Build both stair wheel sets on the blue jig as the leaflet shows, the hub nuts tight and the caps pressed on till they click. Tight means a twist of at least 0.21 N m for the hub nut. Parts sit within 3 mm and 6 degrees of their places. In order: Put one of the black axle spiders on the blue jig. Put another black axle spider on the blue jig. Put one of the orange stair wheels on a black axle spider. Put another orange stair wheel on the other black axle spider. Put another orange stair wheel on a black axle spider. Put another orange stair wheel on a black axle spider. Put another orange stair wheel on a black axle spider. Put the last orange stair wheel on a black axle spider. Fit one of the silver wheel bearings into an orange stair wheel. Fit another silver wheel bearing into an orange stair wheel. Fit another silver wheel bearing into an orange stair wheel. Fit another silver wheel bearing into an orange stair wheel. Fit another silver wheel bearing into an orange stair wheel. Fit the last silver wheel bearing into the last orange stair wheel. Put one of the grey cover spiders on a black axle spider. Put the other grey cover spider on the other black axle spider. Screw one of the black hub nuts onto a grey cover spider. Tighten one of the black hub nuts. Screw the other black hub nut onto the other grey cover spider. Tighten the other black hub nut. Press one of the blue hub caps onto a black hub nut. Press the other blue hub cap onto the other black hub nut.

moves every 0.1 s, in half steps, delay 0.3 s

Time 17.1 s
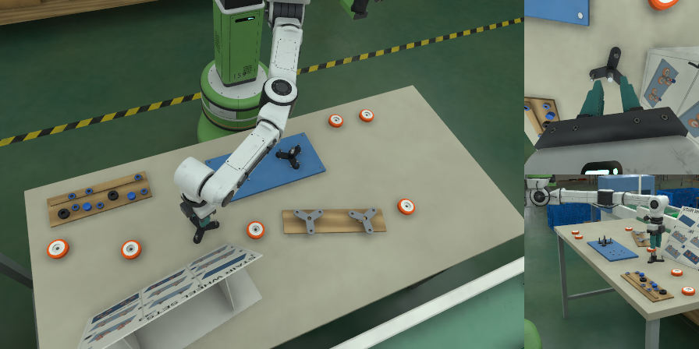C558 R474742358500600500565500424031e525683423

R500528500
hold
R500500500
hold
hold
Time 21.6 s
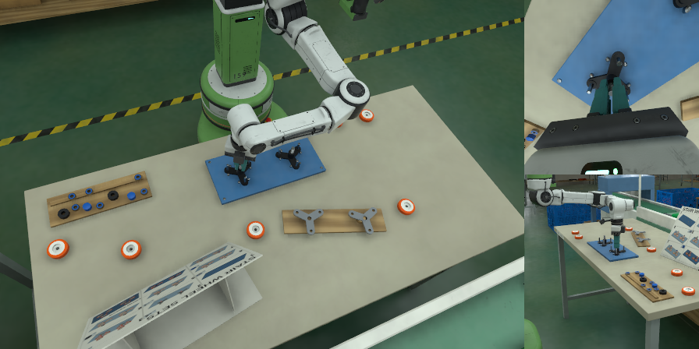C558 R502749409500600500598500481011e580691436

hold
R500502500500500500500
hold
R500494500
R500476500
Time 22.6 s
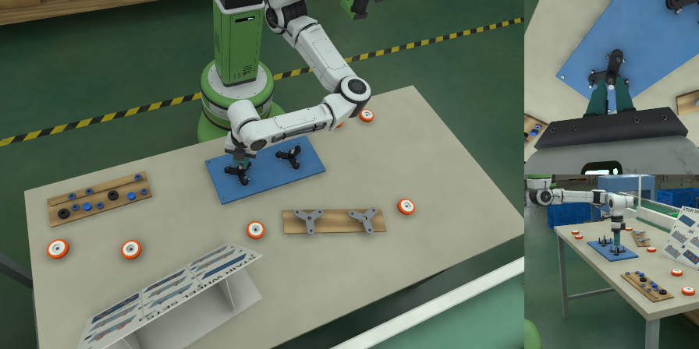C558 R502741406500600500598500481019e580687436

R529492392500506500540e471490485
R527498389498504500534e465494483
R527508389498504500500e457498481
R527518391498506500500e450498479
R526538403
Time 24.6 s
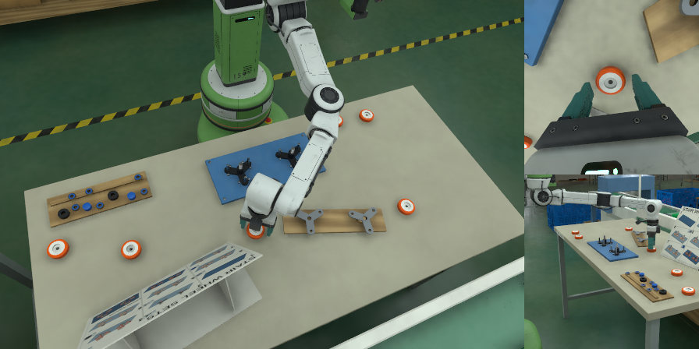C558 R516757357500600500596500473070e559691427

hold
R500500502500500500500
R500500500500502500460
R500500500500500500460
R500500500500500500490
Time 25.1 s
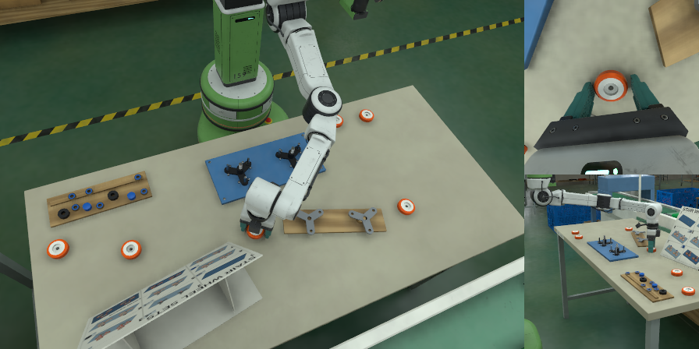C558 R516759357500600500596500473057e558693427

R500500502500500500490
R500500500500500500490
hold
R500500500
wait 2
R500478502
R500454502e507470498
R500424502e509452496
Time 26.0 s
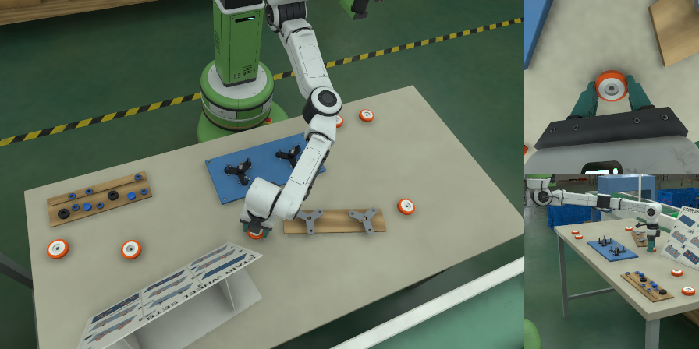C558 R516759357500600500596500473052e558693427

R499406506
R497392514500498500500
R494390525
R489400545
R487414563e536454513
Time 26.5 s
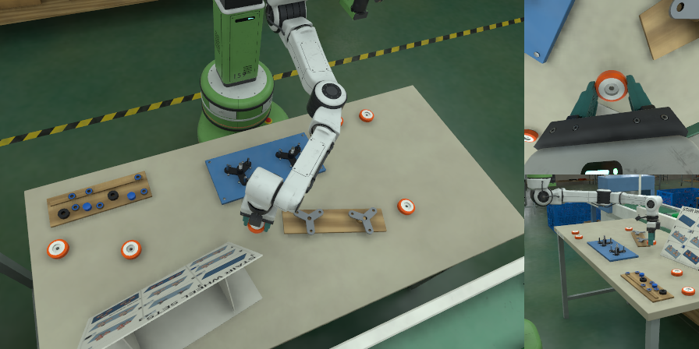C558 R515742358500600500596500473052e561682427

R484438583e543464517
R480462598502498500500
R477490608
R476508607
R478534596e528520513
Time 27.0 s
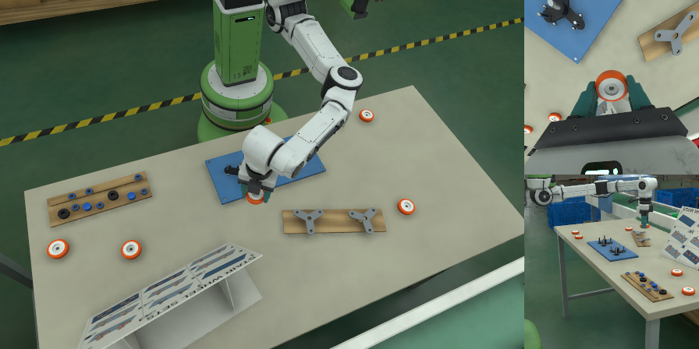C558 R512720374500600499596499474052e572672431

R482552580502498500500
R490558549
R495550521
R499534506
R498516501
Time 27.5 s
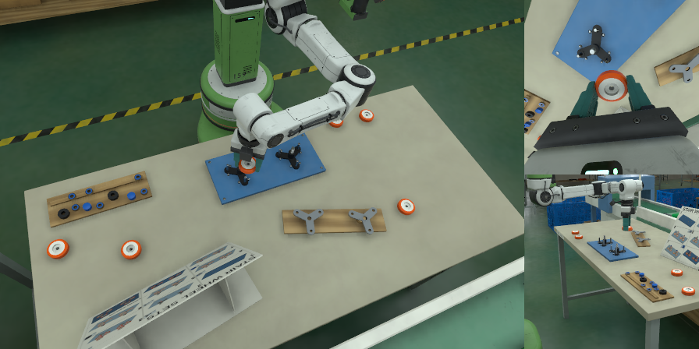C558 R506727397500600499597500475052e579679435

R498508500
hold
hold
hold
hold
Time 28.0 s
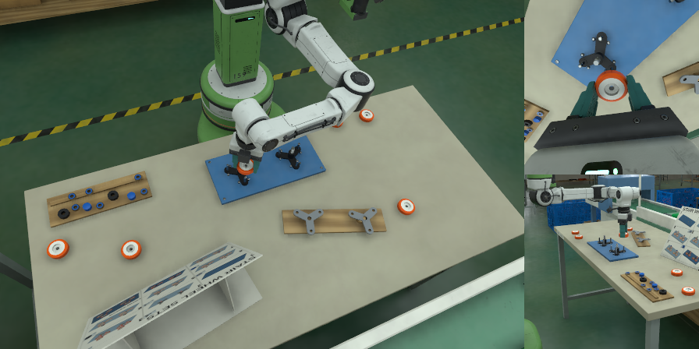C558 R506733399500600500597500475052e579682435

R502512500
R502526500
R500540500
R500544500
R500542500e500518502
R500534500
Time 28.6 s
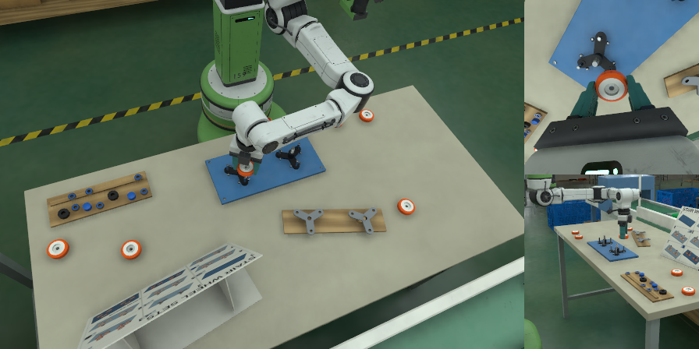C558 R506737399500600500597500475052e580685435

R500526500
R500522500
R500524502
R500530502
R500528500
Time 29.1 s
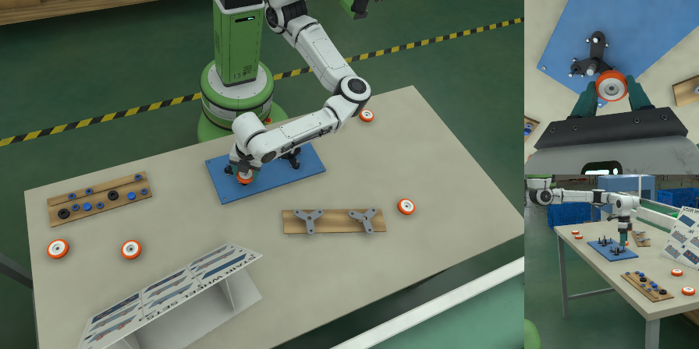C558 R506747398500600500597500475052e580689436

R500522500
R500512500
hold
R500500500
hold
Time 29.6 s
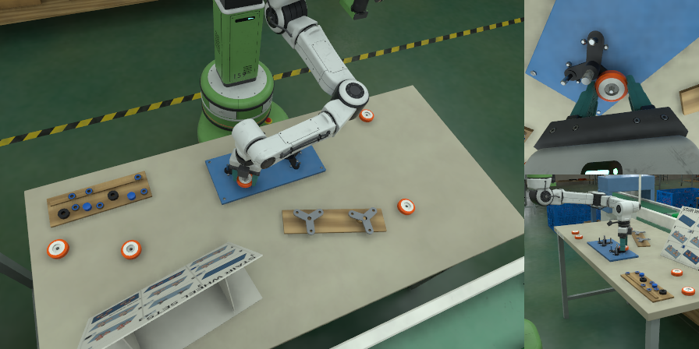C558 R506754399500600500597500475052e579693436

hold
R500500500500500500515
R500500500500500500509
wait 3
R500500502
R500488502
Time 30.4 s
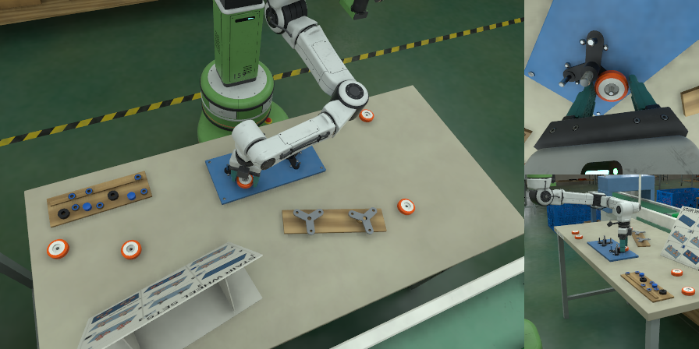C558 R506754399500600500597500475061e579693436

R500466500
R500440500e499458494
R500416500
R500412500
R500424500
R500450500
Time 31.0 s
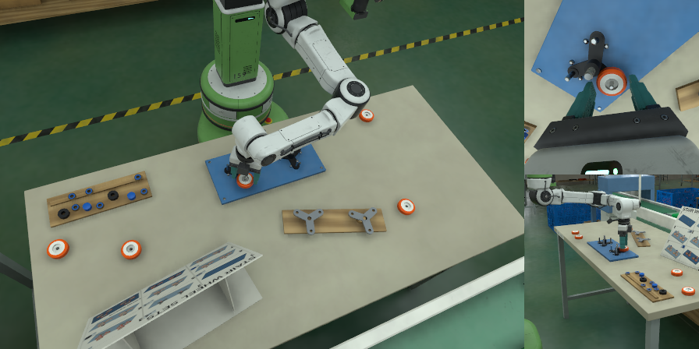C558 R506745399500600500597500475061e580686436

R500478500
hold
hold
hold
B501501500
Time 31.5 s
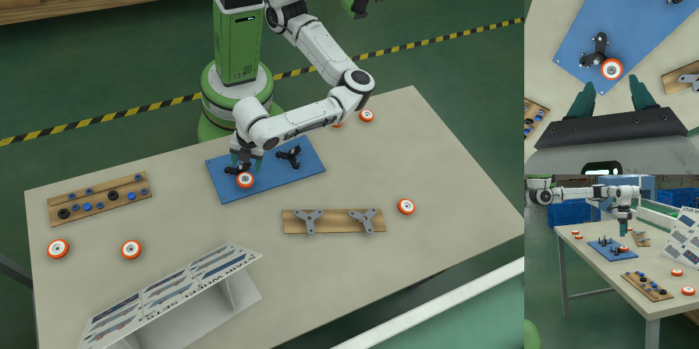C558 R506731399500600500597500475061e580681435

R500498500 B504510500
R500498500 B509524500
B513535500
B514539500
B513535499
B509523499
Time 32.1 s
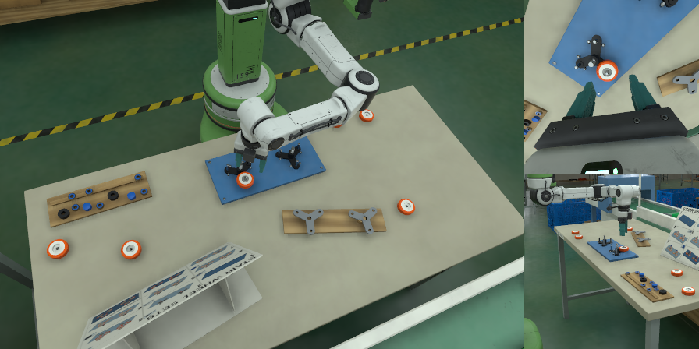C558 R514731399500600500597500475061e590681435

hold
hold
hold
hold
hold
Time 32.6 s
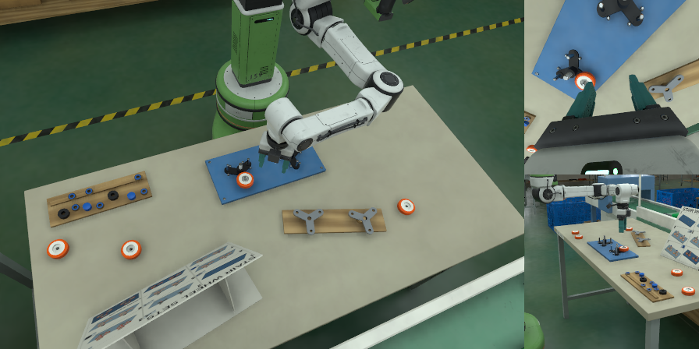C558 R526731399500600500597500475061e600681436

hold
R519500497500500500509
R541502494
R568506490
R586506486
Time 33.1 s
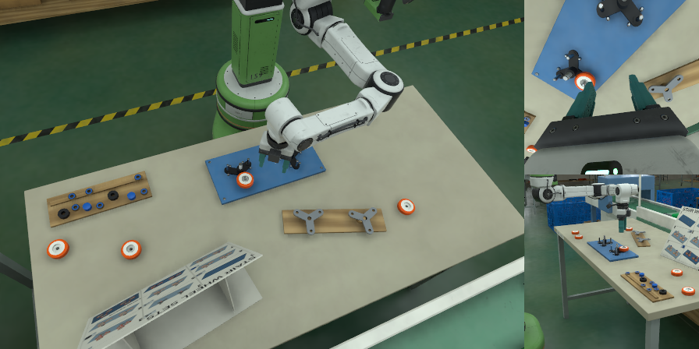C558 R527731399500600500597500475061e601681436

R598506485e561500544
R603508484e557498545
R605508483e556504549
R605508483e550506547
R605508485e546504546
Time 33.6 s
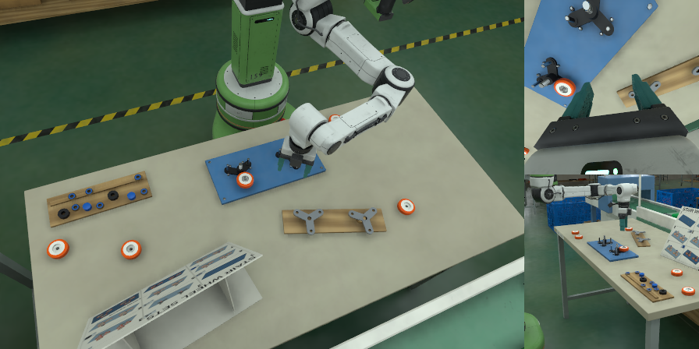C558 R547733396500600500597500475070e615682446

R605508483e542502545
R605506483e537500542
R605508483e532500539
R605508485e525502533
R605508485e521502530
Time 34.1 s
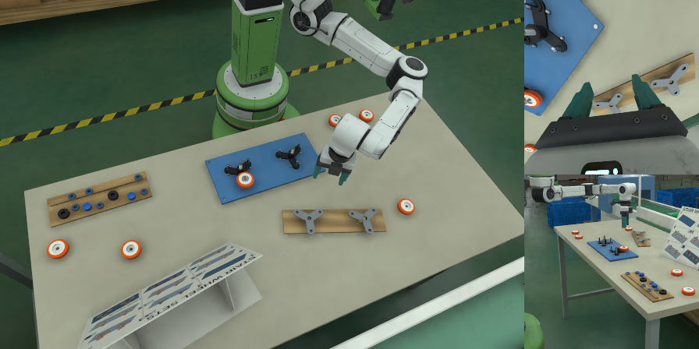C558 R575735392499600500597501475070e626683458

R605510485e517500523
R605510483e515500522
R603506482e511494515
R603508482
R603512484
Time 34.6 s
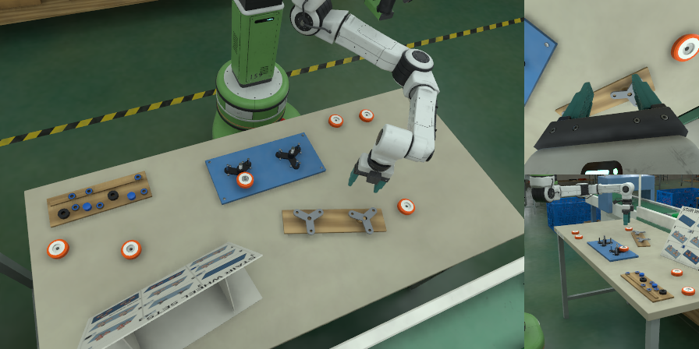C558 R603738388500600500597501475070e632683466

R603516484
R595528484
R581538487
R551542492
R524540496
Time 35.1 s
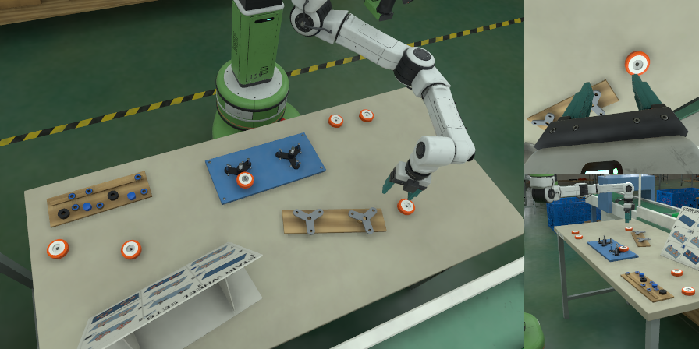C558 R631741384499600500597501475070e632685466

R505528497
R500512498
hold
hold
hold
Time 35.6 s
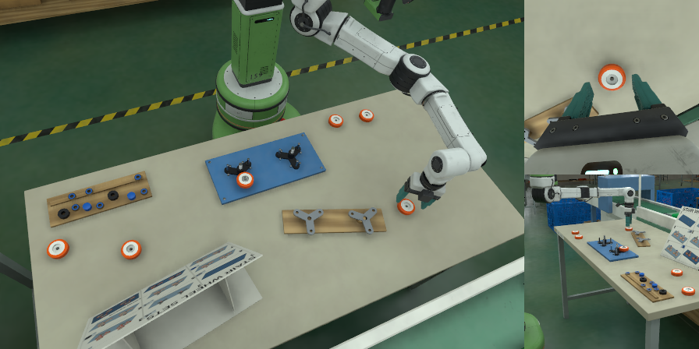C558 R640750383500600500597500475070e630689465

hold
hold
R498500501
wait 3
R500514500
R500530502e499510498
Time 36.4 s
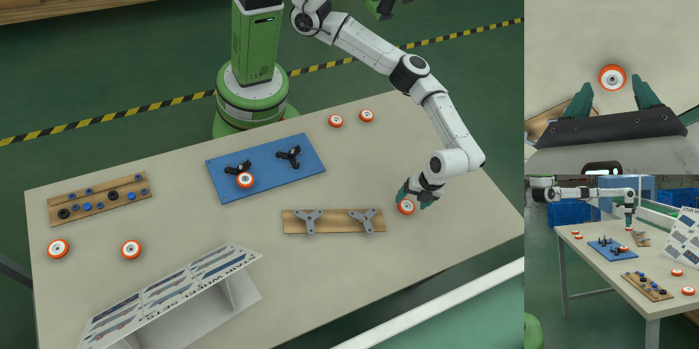C558 R640750383500600500597500475070e630689465

R498540501
R500534500500500500460
R500522500500500500460
R500508500500500500460
hold
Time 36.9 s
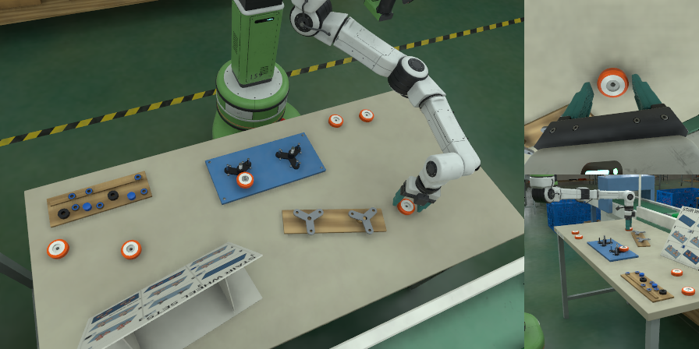C558 R640758383500600500597500475070e630692464

R500500500500500500460
R498500500500500500460
R498500500500500500490
R500500500500500500490
R500500500500500500490
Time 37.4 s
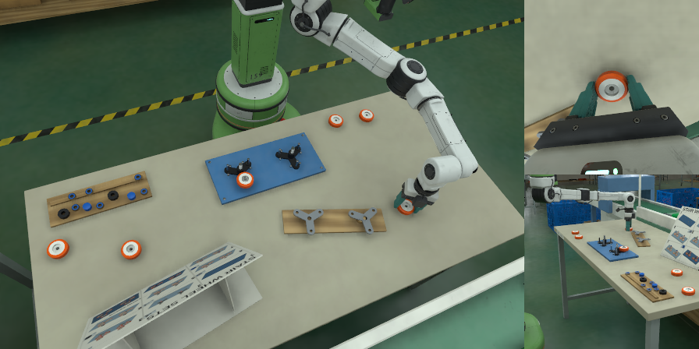C558 R640759383500600500597500475054e629693464

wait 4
R500478502
R500454502
R496424501
R491406504e510450509
R477396509e512444511
R463398516500500500500e514446518
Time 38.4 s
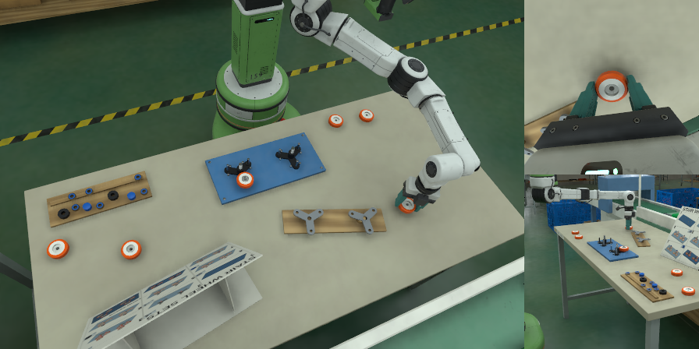C558 R640753383500600500597500475054e631689465

R441412522e513456522
R424426531e512470517
R409446535
R400466539e507512512
R397484541e505520505
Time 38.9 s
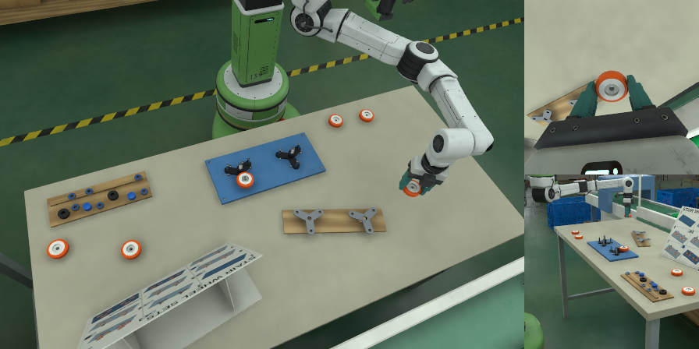C558 R630728387500600500597499475054e634676470

R395494540e500512500
R393498541
R391500541e497496489
R393500541e490494483
R393500541
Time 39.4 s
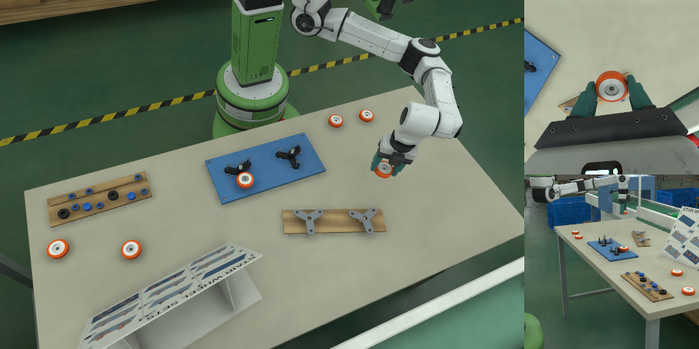C558 R601721398501600500597499475054e635678471

R393502541e482488473
R393502541e476482465
R395504542
R395510540
R402524538
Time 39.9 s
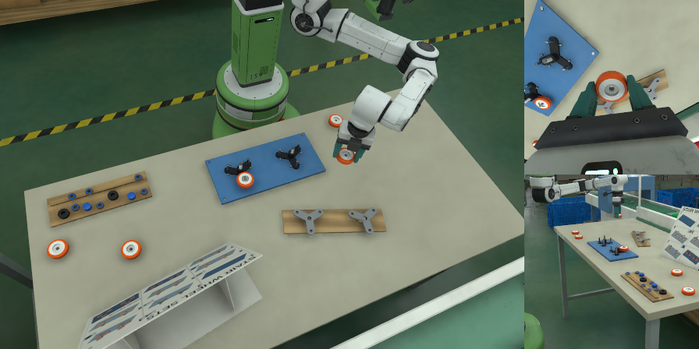C558 R573722408501600500597499475054e631675465

R414536532
R445544521
R475542510
R493530504e500514500
R498516501
